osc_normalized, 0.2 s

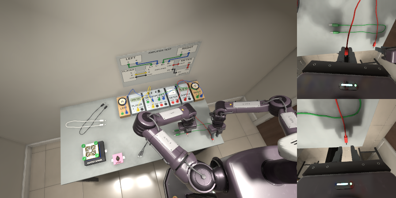R 318 -108 862, -39 -6 -92, 16 -99 0, 27. L 364 107 948, -10 -15 -98, 1 -99 15, 11. Base. Camera 85 419 2067, 45 -7 -89, -15 -99 0

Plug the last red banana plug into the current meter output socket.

[0.013, -0.001, -0.125, -0.010, 0.114, -0.029, 0.52, 0.000, 0.000, 0.000, 0.000, 0.000, 0.000, 1.00, 0.000, 0.000, 0.000]
